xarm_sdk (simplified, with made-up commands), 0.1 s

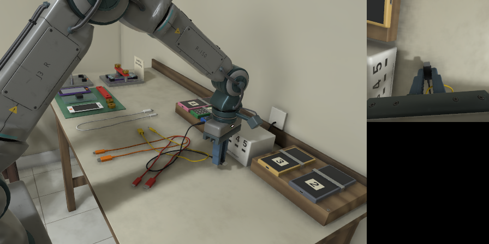R 602 -50 854, 1 -1 -100, -98 -21 -1, 15. Base. Camera 92 -486 1278, 58 68 -44, 78 -62 8
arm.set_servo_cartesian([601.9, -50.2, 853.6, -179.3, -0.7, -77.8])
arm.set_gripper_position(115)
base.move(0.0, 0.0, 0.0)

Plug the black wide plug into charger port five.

arm.set_servo_cartesian([602.9, -52.5, 874.9, -179.3, -0.7, -63.9])
arm.set_gripper_position(2)
base.move(0.2, 0.0, 0.0)
